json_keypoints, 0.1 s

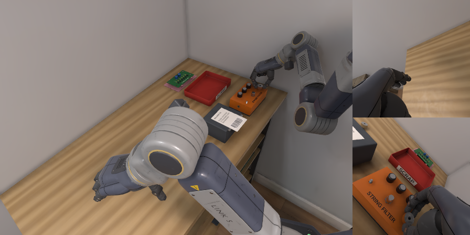R 289 -518 74, 0 0 -100, 98 -18 0, 17, tips 15 30 124, 24 63 125, 6 62 125, -10 43 56, -22 42 51. L 553 154 277, 0 0 -100, -100 0 0, 96, tips 15 12 123, 21 -106 124, 4 -106 125, -13 -107 122, -28 -104 102. Base. Camera 375 325 697, 26 -66 -71, -96 -28 -9
{"right": {"points": [289.5, -518.1, 193.9, 270.6, -514.5, 74.0, 307.3, -521.3, 73.8], "thumb": [14.8, 30.4, 124.1], "index": [24.2, 63.2, 125.3], "middle": [6.5, 62.3, 125.2], "ring": [-10.0, 43.3, 55.8], "little": [-21.9, 41.7, 50.6]}, "left": {"points": [553.2, 153.5, 396.6, 494.9, 153.7, 276.7, 610.9, 153.7, 276.5], "thumb": [15.0, 12.0, 123.1], "index": [21.1, -105.7, 124.2], "middle": [4.0, -106.2, 125.3], "ring": [-12.6, -106.9, 121.5], "little": [-28.2, -104.4, 102.2]}, "base": [0.0, 0.0, 0.000]}

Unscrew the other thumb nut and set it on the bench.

{"right": {"points": [289.5, -517.5, 194.1, 271.9, -513.9, 74.2, 305.8, -521.5, 74.0], "thumb": [15.3, 31.4, 124.0], "index": [23.7, 63.2, 125.4], "middle": [5.4, 61.7, 125.2], "ring": [-10.2, 42.9, 55.8], "little": [-21.5, 41.4, 50.8]}, "left": {"points": [553.1, 154.0, 396.6, 495.0, 154.0, 276.6, 611.0, 154.0, 276.5]}, "base": [-0.2, 0.0, 0.000]}
